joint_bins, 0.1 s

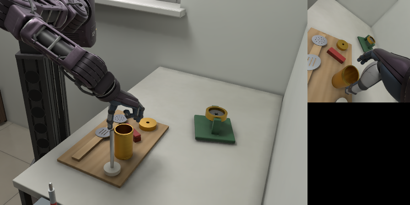R joints 47 113 -72 87 147 -56 -80, 287 -531 125, 0 0 -100, 83 56 0, 70, tips 13 -2 105, 20 81 106, 5 81 105, -8 34 55, -18 33 50. Torso joints 588. Base. Camera 335 -1200 569, 4 87 -49, 100 -1 6

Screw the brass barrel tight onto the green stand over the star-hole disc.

129 126 124 128 129 131 125 222 128 128 128 128 128 128 128 128 128 128 128 128 128 128 128 128 128 128 128
